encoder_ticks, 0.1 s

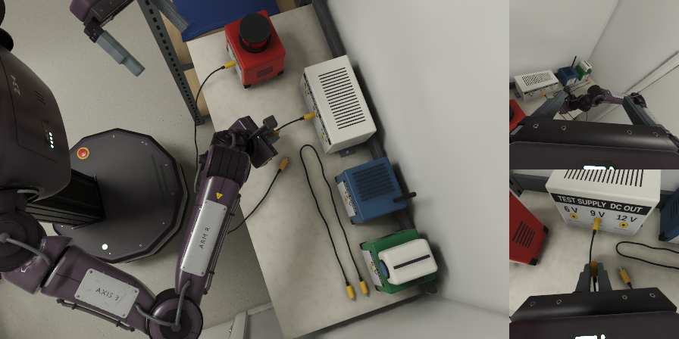R joints 70 46 -78 107 -58 -34 -64, 572 -103 62, 56 21 -80, 35 -94 0, 11. L joints 102 49 -46 130 -67 6 -26, 403 -9 459, 48 -77 -42, -67 -63 39, 110. Torso joints 676. Camera 456 -347 1082, 5 17 -98, 96 -28 0
2849,2566,1165,3264,1385,1660,1315,11,3208,2609,1521,3523,1283,2120,1751,110,676

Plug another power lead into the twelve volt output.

2857,2535,1173,3188,1362,1631,1373,0,3209,2609,1521,3524,1283,2120,1751,110,676
